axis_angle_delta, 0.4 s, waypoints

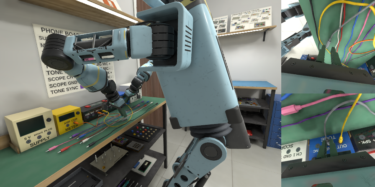R 544 -158 847, 61 0 -79, 0 100 0, 11. L 370 79 842, -11 -39 -92, 96 -28 0, 19. Base. Camera -157 659 1143, 54 -81 -22, -84 -54 -6

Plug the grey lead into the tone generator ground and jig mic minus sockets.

right position: 1.4 0.0 0.1; rotation: 0.07 -1.00 0.01 1.8; gripper: 0.0
left position: 0.2 -0.1 -2.1; rotation: -0.33 0.07 -0.94 4.2
base: 0.0 0.0 0.0
